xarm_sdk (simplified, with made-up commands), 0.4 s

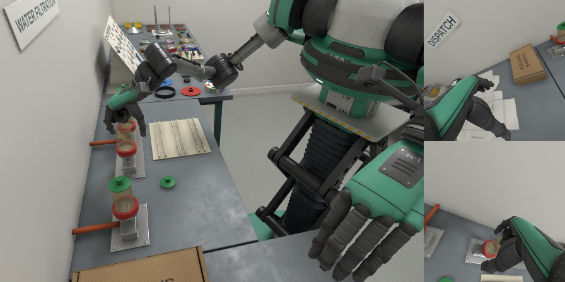R 556 -273 174, 0 -1 -100, 79 -61 0, 47, tips 16 3 126, 15 87 125, 6 44 74, -10 40 66, -21 39 60. L 440 270 287, 1 0 -100, -100 0 -1, 96, tips 15 12 123, 21 -106 124, 4 -106 125, -13 -107 122, -28 -104 102. Camera 714 330 585, -48 -64 -60, -82 57 3
right.set_servo_cartesian([556.4, -272.8, 174.3, 179.8, 0.5, 52.2])
right.set_gripper_position(415)
right.move_thumb(15.5, 3.5, 125.5)
right.move_index(15.2, 86.7, 125.5)
right.move_middle(6.4, 43.9, 74.4)
right.move_ring(-10.3, 40.0, 66.1)
right.move_little(-21.2, 38.9, 59.9)
left.set_servo_cartesian([439.8, 269.9, 286.8, -179.6, 0.2, -90.0])
left.set_gripper_position(850)
left.move_thumb(15.1, 12.0, 123.1)
left.move_index(21.1, -105.7, 124.2)
left.move_middle(4.0, -106.3, 125.3)
left.move_ring(-12.5, -106.8, 121.6)
left.move_little(-28.1, -104.4, 102.2)

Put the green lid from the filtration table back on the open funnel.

right.set_servo_cartesian([504.5, -205.3, 114.7, 180.2, 0.3, 86.6])
right.set_gripper_position(230)
right.move_thumb(15.5, 16.8, 124.5)
right.move_index(15.2, 68.1, 125.5)
right.move_middle(6.5, 43.9, 74.3)
right.move_ring(-10.4, 40.0, 65.7)
right.move_little(-21.5, 38.3, 60.1)
left.set_servo_cartesian([439.8, 269.8, 286.9, -179.5, 0.2, -90.0])
